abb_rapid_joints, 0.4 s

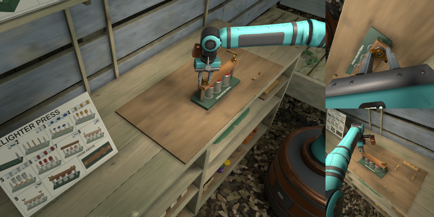R joints -18 14 84 0 81 77, 769 234 160, 0 1 -100, 86 51 1, 33. Camera 513 1213 960, 31 -64 -70, -90 -44 0
MoveAbsJ [-18.2,14.5,84.0,0.4,80.9,77.4], vmax, fine, tool0;
g_MoveTo 33.5;

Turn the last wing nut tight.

MoveAbsJ [-18.2,14.3,82.1,0.4,83.0,77.5], vmax, fine, tool0;
